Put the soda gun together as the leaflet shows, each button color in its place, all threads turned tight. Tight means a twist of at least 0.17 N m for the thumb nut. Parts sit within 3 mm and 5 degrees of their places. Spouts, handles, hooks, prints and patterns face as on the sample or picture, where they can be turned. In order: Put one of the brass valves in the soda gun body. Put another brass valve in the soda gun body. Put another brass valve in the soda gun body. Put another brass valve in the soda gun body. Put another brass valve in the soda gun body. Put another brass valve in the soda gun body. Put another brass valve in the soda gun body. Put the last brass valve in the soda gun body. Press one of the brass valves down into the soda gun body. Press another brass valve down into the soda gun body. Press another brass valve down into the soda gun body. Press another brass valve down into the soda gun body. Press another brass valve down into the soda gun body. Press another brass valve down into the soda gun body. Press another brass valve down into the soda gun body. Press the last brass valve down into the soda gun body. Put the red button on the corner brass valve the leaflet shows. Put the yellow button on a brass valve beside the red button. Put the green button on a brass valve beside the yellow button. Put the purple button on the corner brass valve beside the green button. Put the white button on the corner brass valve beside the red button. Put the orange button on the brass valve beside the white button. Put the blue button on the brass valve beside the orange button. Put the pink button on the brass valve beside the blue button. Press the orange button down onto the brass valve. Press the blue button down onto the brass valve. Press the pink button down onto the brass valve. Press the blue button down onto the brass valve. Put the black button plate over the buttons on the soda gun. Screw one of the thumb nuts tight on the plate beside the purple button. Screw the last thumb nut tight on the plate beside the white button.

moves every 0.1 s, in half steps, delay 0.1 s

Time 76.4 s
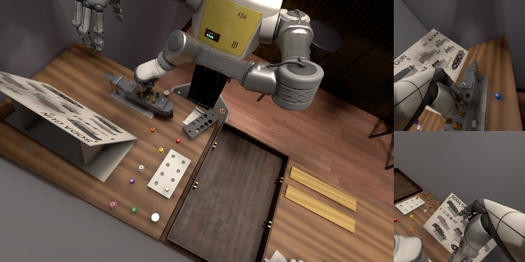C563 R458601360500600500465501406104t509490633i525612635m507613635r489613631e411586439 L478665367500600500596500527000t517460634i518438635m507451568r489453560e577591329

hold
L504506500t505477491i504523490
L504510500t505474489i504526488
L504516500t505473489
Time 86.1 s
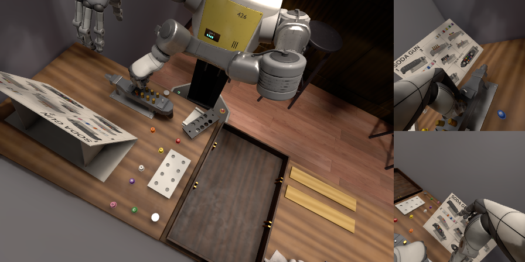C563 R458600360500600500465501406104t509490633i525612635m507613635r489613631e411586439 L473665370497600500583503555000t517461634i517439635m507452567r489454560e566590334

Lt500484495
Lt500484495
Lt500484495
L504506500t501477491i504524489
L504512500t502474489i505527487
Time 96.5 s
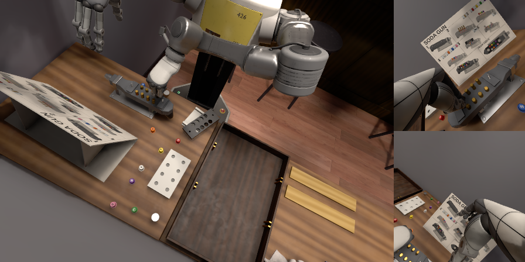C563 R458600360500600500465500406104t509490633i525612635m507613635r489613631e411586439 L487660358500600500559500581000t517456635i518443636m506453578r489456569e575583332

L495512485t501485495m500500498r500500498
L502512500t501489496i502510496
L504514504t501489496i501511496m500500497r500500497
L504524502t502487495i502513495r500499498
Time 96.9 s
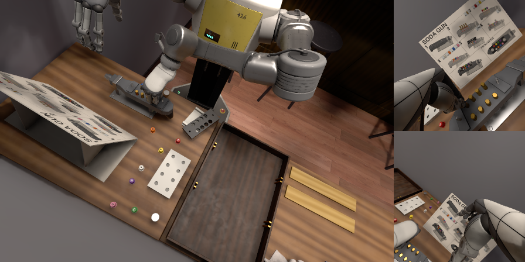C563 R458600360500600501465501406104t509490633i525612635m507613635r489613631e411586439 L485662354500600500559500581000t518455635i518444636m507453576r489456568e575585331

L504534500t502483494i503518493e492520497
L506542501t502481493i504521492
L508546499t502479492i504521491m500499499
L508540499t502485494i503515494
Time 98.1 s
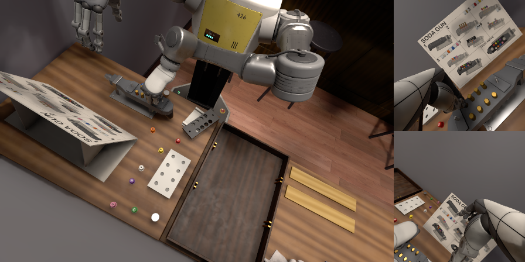C563 R457601360500600501465501406104t509490633i525612635m507613635r489613631e411586439 L485663354500600500559499581000t517455635i518444636m507453575r489456566e574586331

L476494520t501487496i502513496r500500501e468496515
L491506509t501487496m500500499
L502514500t501490497i501510497m500500499
L504516498t501489496i501510496
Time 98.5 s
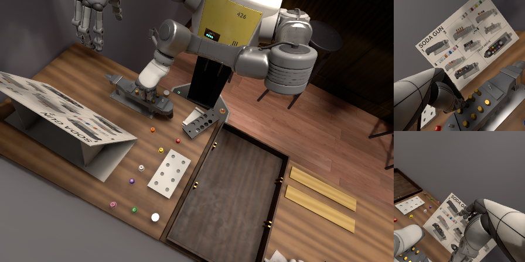C563 R457600360500600500465500406104t509490633i525612635m507613635r489613631e411586439 L480662357501600500559500581000t518455635i518444636m507453576r489456568e569584334

L506522501t501489496r500500499
L506532501t500498499i500501500m500500501r500500501
L506540501i500499500m500500502r500501502
L506542499m500500503r500501503
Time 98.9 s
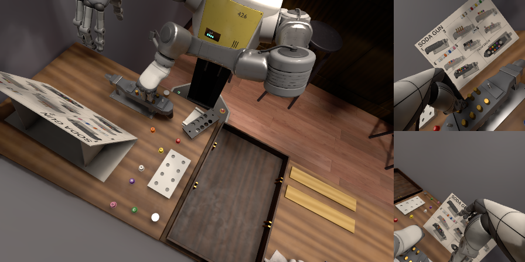C563 R458600361500600500465500406104t509490633i525612635m507613635r489613631e411586439 L480664357500600500559500581000t517457635i518446635m507453576r489456568e569586333

L506536499t501491498i501505499
L508530501t501495499i500501500
Lt501491497i501505498
Lt503476490i504522490m500500498r500499498
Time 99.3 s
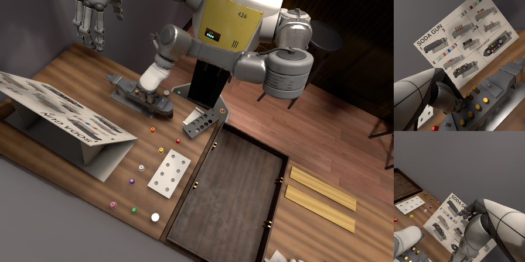C563 R458600361500600500465500406104t509490633i525612635m507613635r489613631e411586439 L480665357499600500559501581000t517456635i518445636m507453579r489457570e569588333

L506524501t503471487i505527487m500500497r500500497
L504500500t503470487i505528486m500500497r500500497
L500476502t504469486i506528485m500500497r500500497e499478508
L481470510t503471487i505528486m500500497r500500497
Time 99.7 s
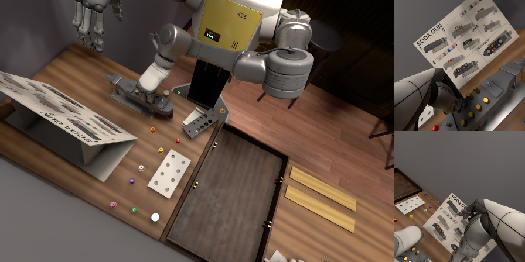C563 R457601360500600501465501406104t509490633i525612635m507613635r489613631e411586439 L480665357500600500559500581000t518455634i518445636m507453576r489457567e569587333

L468476521t503474489i505526488m500500497r500499497
L476494520t503472488i505527487m500500497
L491506507t502477491i504523490r500499499
L502512500t501493498i501506498m500500501r500500501
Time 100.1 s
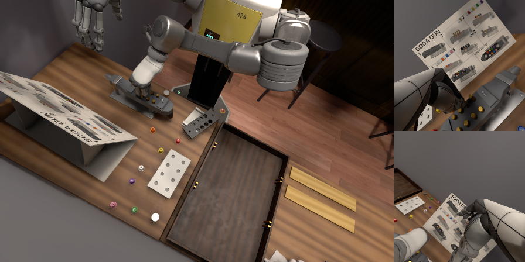C563 R457600360500600500465500406104t509490633i525612635m507613635r489613631e411586439 L475662360501600500559500581000t518455635i518445635m507453571r489455564e564585336

L504516498t500496499i500502499m500500504r500500503
L506522501t501495498i500503499m500500505r500501505
L506534501t503475489i504524489m500500502r500500502
L506542501t504466483i507534482m500500498r500500498
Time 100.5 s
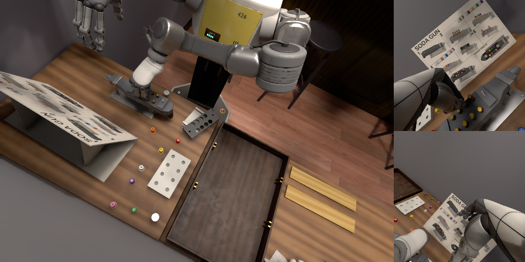C563 R458600360500600500465500406104t509490633i525612635m507613635r489613631e411586439 L475663360499600500559501581000t518455635i518443636m507453576r489456568e564586336

L508542501t505463480i508539478m500500497
L508538501t504464481i507537479m500500497r500499497
Lt504468484i507533482m500500497r500499497
Lt504469485i506532483
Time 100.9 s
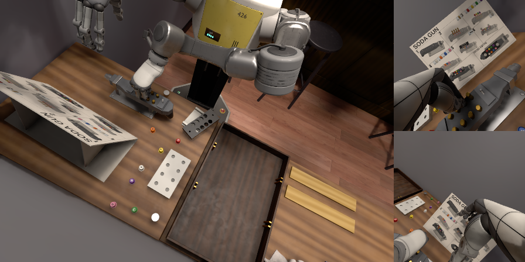C563 R458600360500600500465500406104t509490633i525612635m507613635r489613631e411586439 L475665360499600500559501581000t518454634i518445636m507453572r489455564e564588335

Lt504469485i506531484m500499498
L506526501t504469485
L504500500t504469485e500494502
L500476502t504469485e499476508
L481470512t504469485e482482516
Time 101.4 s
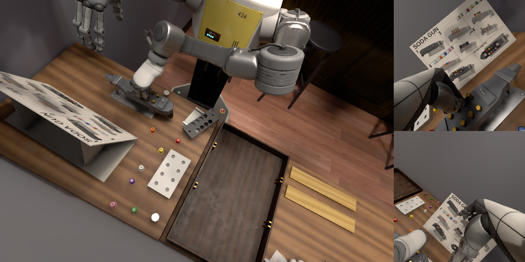C563 R457601360500600501465501406104t509490633i525612635m507613635r489613631e411586439 L475665360500600500559500581000t518454634i518445636m507452570r489455563e564586336

L468476521t504470485e468490523
L476494518t504470485
L491506507t504469485
L502514502t504468484i506532483
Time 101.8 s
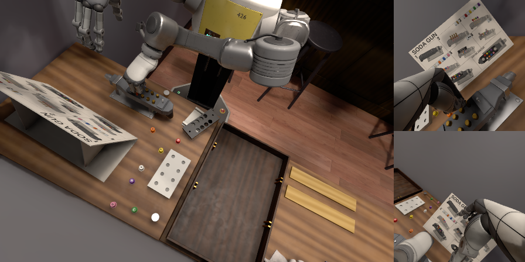C563 R457600360500600500465500406104t509490633i525612635m507613635r489613631e411586439 L470661362501600500559500581000t518454634i518445636m507452570r489455563e560585339

L504516500t504469485i506531484
L506522501t504469485
L506532501t504469485
L508540501t506458476i510542472r500499499
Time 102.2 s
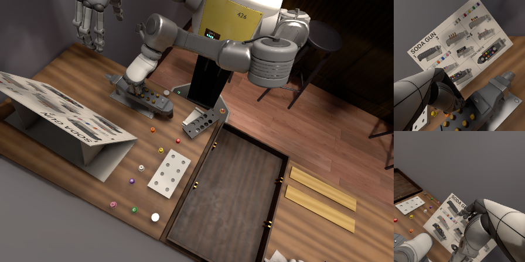C563 R458600360500600500465500406104t509490633i525612635m507613635r489613631e411586439 L469663362499600500559501581000t518454634i518445636m507452570r489455563e559587339

L508542499t506458477m500500499
L508538499t506458477m500500498r500499498
L508532499t506458477
Lt506458476
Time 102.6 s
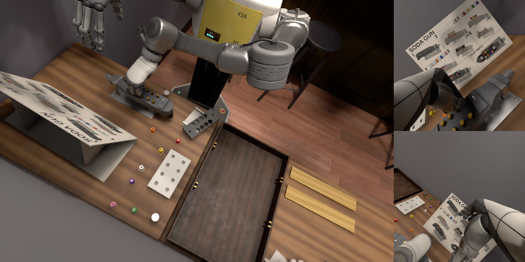C563 R458600361500600500465500406104t509490633i525612635m507613635r489613631e411586439 L469665363499600500559501581000t518454634i518445636m507452569r489454561e559588338

Lt506459476
L506528499t505460477i509541474
L504512498t503473486i506529484m500500502r500501502
L504492498t499500497i501502497m500502507r500501506
L504472496t496521500i498482500m500500508r501504508e504480504
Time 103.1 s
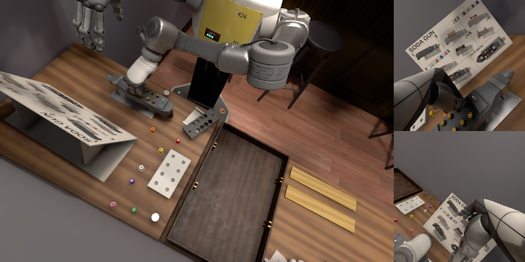C563 R458601360500600500465501406104t509490633i525612635m507613635r489613631e411586439 L469665363500600500559500581000t518454634i518444636m507452569r489454562e559588339

L509454495500498500500t496521500i498479500m500500507r500503508e512464505
L530440483500494500500t497517501m500499504r500501505
L552440465500490500500
L570458442500488500500m500500502
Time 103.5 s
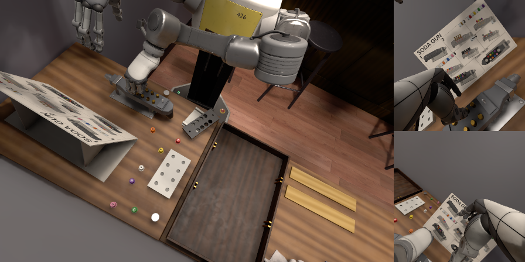C563 R457600360500600500465500406104t509490633i525612635m507613635r489613631e411586439 L473655359500600500556500583020t514474634i516424635m507452578r489457571e562582339

L579484431500488500500
L581504429500488500500e580502465
L579514431500488500500m500501501e579506469
L576530437500488498500
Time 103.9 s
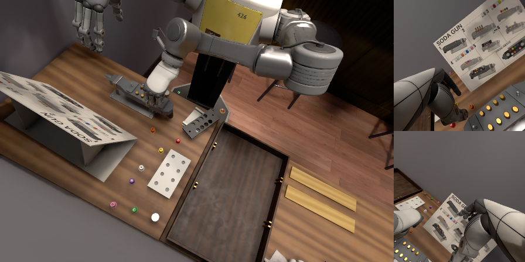C563 R458600360500600501465501406104t509490633i525612635m507613635r489613631e411586439 L489653345499600500549500587021t514475634i516423635m507452580r489457571e579579332

L574546441498488498500
L568560444498488498500
L561570447500488500500
L557576453500490500500e542552480
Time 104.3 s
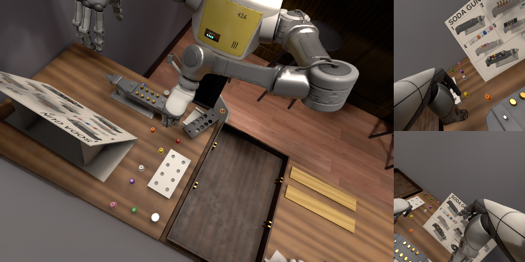C563 R458600360500600500465500406104t509490633i525612635m507613635r489613631e411586440 L504663332500600500541500591021t514475634i516423635m507453580r489457571e594585326

L550576460500490500500e534552483
L532566475500492500500e515550487
L515552491e501540492
L506530501
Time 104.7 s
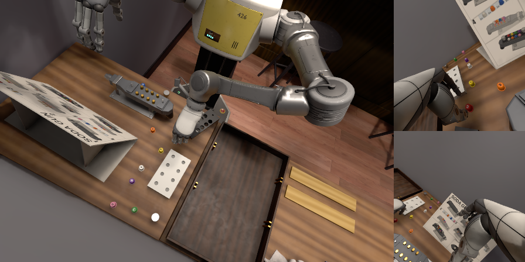C563 R458600360500600500465501406104t509490633i525612635m507613635r489613631e411586440 L512679325500600501535499594021t514475634i516423635m507453580r489457571e601596322

hold
hold
hold
L504516500
L502534498
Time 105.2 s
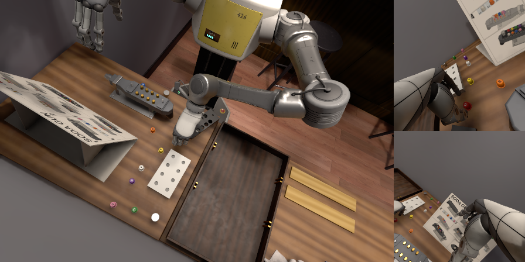C563 R458600360500600500465501406104t509490633i525612635m507613635r489613631e411586440 L512681325500600500535500593021t514475634i516423635m507453580r489457571e601598322

L502534500
L502522500
L504510502
hold
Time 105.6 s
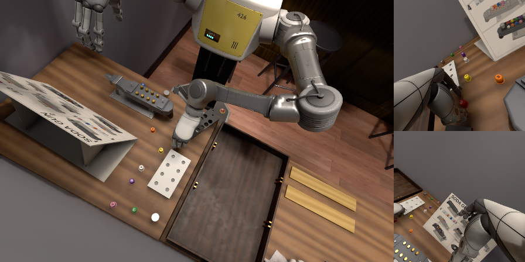C563 R457601360500600501465501406104t509490633i525612635m507613635r489613631e411586440 L512688325500600500535499594021t514475634i516423635m507453580r489457571e600603321

hold
hold
Lt500498500i500501500
Lt501494500i500505500
hold
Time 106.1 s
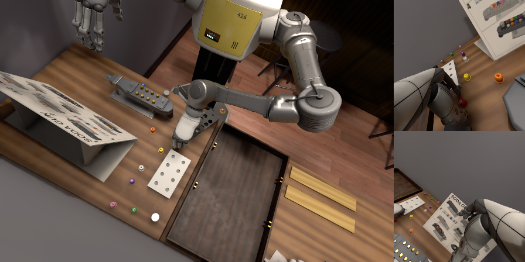C563 R458600360500600500465501406104t509490633i525612635m507613635r489613631e411586440 L512688325500600500535500593020t514475634i516423635m507453580r489457571e600604321

Lt501495500i500505500
Lt501496500i500505500
Lt501496500i500505500
Lt500496500i500505500
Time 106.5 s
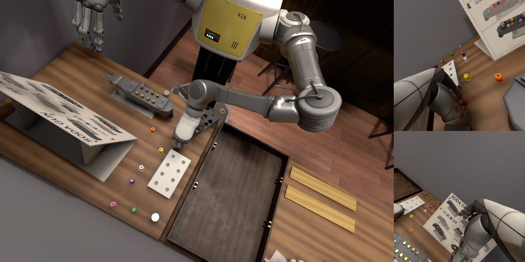C563 R458601360500600500465501406104t509490633i525612635m507613635r489613631e411586440 L513688325500600500535500593011t515468634i516429635m507453580r489457571e600604321

Lt501496500i501505500
Lt501496500i501505500
Lt501495498i501506498
Lt502483494i503517494m500500497r500499498
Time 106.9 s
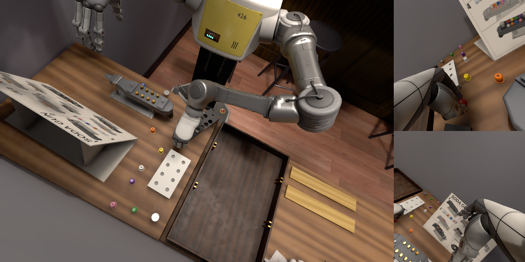C563 R458601360500600500465501406104t509490633i525612635m507613635r489613631e411586440 L512688325500600500535500593005t516465635i517434636m507453580r489457571e600604321

Lt503471488i505528487r500500497
Lt504468486i506531485m500500496r500500497
Lt504468486m500500497r500500497
L502496500t504468486m500500497r500500497
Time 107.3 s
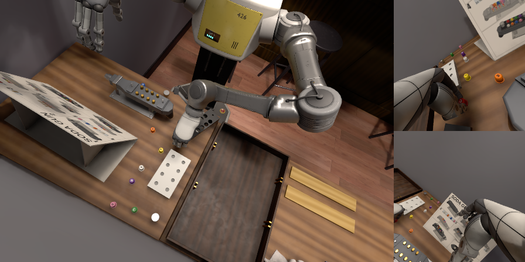C563 R458601360500600500465501406104t509490633i525612635m507613635r489613631e411586440 L512688325500600500535500594002t516463634i517436635m507453577r489456568e600604321

L502478502t503469486m500500497r500500497
L500456504500504500500t503469486m500500497r500499497
L491432513500514500500t503469486m500500497r500499497e503448508
L479418526500522500500t503469486i506531485m500500497r500499497e499436512
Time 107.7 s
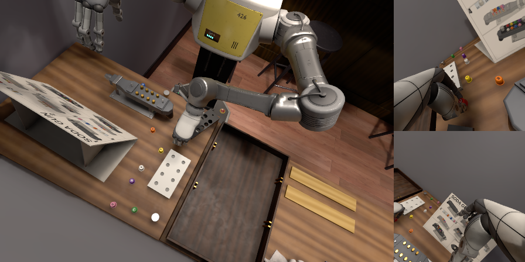C563 R458601360500600501465501406104t509490633i525612635m507613635r489613631e411586440 L512684325500600500537500593002t516462634i517436635m507453573r489456564e601601321

L466416543500526500500t503469486m500500497e487440515
L457424554500526500500t503469486m500500497r500499498e472450517
L450430562500526500500t504469486m500499498e462454519
L446436565500526500500t504469486r500498499e456458520
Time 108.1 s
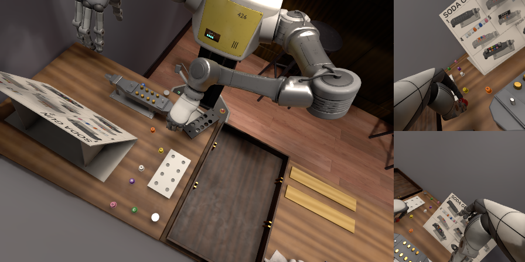C563 R458601360500600500465501406104t509490633i525612635m507613635r489613631e411586440 L505667333500600500552500585002t516462634i517436635m507453570r489455561e599588324

L443438567500528500500t504469486m499499499e456460522
L445444567500528500500t504469486e456466522
L445462567502526502500t504469486e452480520
L450488562502524502500t504469486
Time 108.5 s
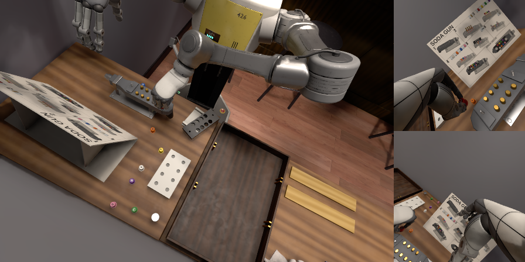C563 R457601360500600501465501406104t509490633i525612635m507613635r489613631e411586439 L493654347501600500568500573002t516462634i517436635m507451568r489453560e589579329

L468516539500518500500t504469486
L491534515500508500500t504469486
L502528502t504469486
Lt504469486
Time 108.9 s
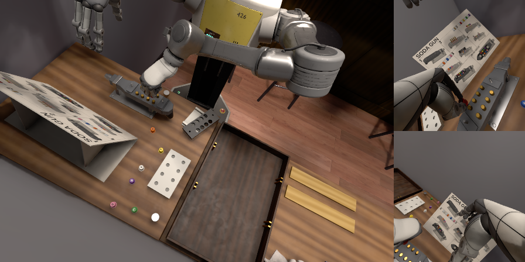C563 R457601360500600500465501406104t509490633i525612635m507613635r489613631e411586439 L485656355501600500577499564002t516462634i517436635m507451568r489453560e581581331

Lt504469486
Lt504469486
L502500502t504469486
L504510500t504469486
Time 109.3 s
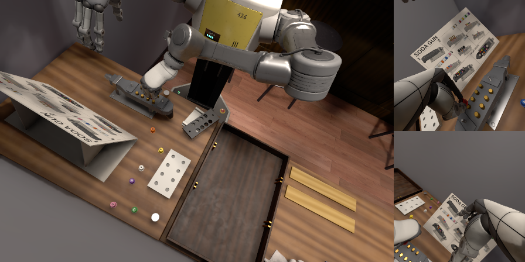C563 R458600360500600500465501406104t509490633i525612635m507613635r489613631e411586439 L485658355501600500577500564002t516462634i517436635m507451568r489453560e581582330

L506520501t504469486
L506522501t504469486
L504518500t504469486
L502512502t504469486
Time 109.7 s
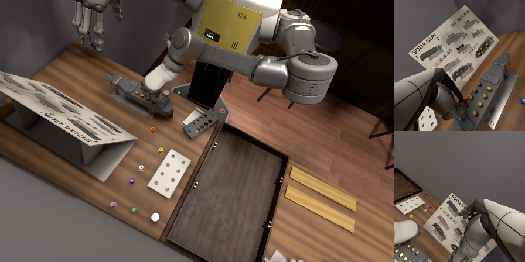C563 R458601360500600501465501406104t509490633i525612635m507613635r489613631e411586439 L486661355500600500577500564002t516462634i517436635m507451568r489453560e581585329

L502506502t504469486
L500502500t504469486
L498500498t504469486
L500502500t504469486
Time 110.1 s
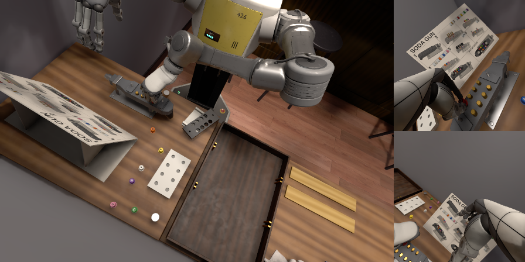C563 R458600360500600500465501406104t509490633i525612635m507613635r489613631e411586439 L485663355501600500577500564002t516462634i517436635m507451568r489453560e580586329

L504504502t504469486
L504510502t504469486
L504516502t504469486
L504522500t504469486
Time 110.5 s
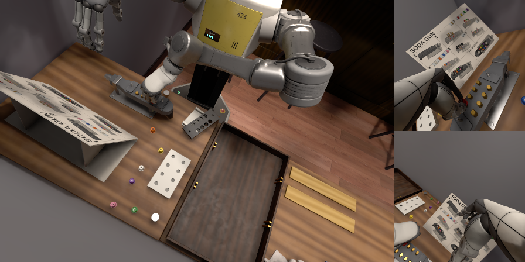C563 R458601360500600500465501406104t509490633i525612635m507613635r489613631e411586439 L485664355500600500577500564002t517462634i517436635m507451568r489453560e580588329

L506524501t504469486
L506520501t504469487
Lt504469486
Lt504469486
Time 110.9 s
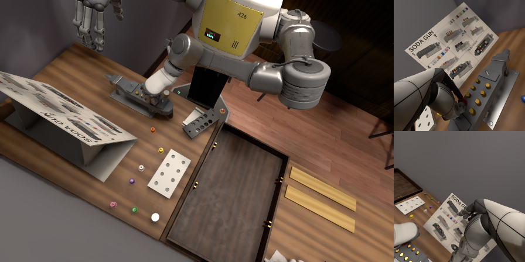C563 R458600360500600500465500406104t509490633i525612635m507613635r489613631e411586439 L486666355500600499577501564002t517462633i517436635m507451568r489453560e580589328

Lt504469486
L504516500t502476491i504524490
L502508502t501492498i501509498e496498502
L502498502t500501500i500499500
